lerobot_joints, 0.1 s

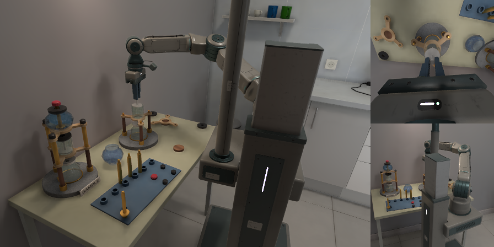R joints -45 64 82 79 -63 88 30, 118 585 232, 0 0 -100, -100 -4 0, 12. Torso joints 396. Base. Camera -848 70 622, 86 25 -44, 30 -95 4
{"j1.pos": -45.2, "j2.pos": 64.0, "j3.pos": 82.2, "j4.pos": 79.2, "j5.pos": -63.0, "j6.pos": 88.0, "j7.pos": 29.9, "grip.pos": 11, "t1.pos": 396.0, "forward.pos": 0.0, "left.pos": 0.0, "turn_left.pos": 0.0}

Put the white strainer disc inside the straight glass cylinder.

{"j1.pos": -45.3, "j2.pos": 64.1, "j3.pos": 82.0, "j4.pos": 79.5, "j5.pos": -63.1, "j6.pos": 87.7, "j7.pos": 30.1, "grip.pos": 7, "t1.pos": 396.0, "forward.pos": -0.1, "left.pos": 0.0, "turn_left.pos": 0.0}
